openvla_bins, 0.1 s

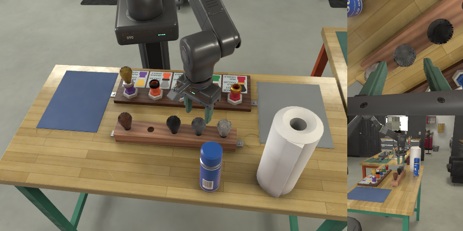R 71 -6 852, 6 63 77, -77 -46 44, 56. Camera 1566, -6 -64 -77

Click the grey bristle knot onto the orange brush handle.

128 133 134 128 128 128 130
